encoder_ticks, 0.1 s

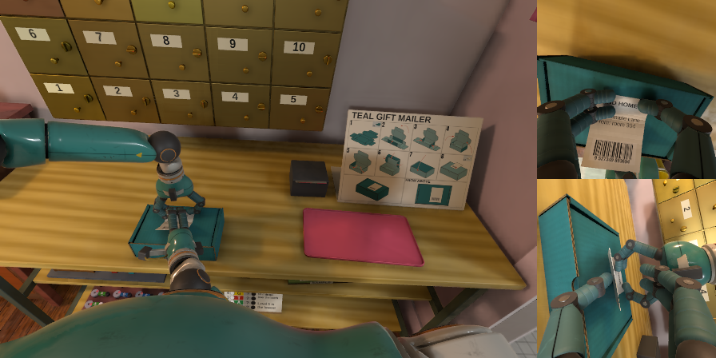R joints 23 -6 -43 109 -38 -50 48, 469 116 107, 89 36 -28, 35 -14 93, 37, tips 0 -28 145, 12 26 146, -12 26 147. L joints 103 47 -94 87 -88 68 -22, 535 113 65, 3 0 -100, 9 -100 0, 26, tips 0 22 130, 12 -21 131, -12 -21 131. Torso joints 435. Base. Camera 19 -77 651, 75 -7 -66, -6 -100 4
2310,1984,1555,3290,1617,1484,2591,37,0,-28,145,12,26,146,-12,26,147,3224,2581,974,3041,1046,2818,1793,26,0,22,130,12,-21,131,-12,-21,131,435,0,0,2048

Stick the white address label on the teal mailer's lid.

2302,1984,1550,3295,1610,1485,2593,38,0,-29,145,12,27,147,-12,26,147,3221,2579,973,3039,1046,2817,1791,31,0,25,131,12,-23,132,-12,-23,132,435,0,0,2048
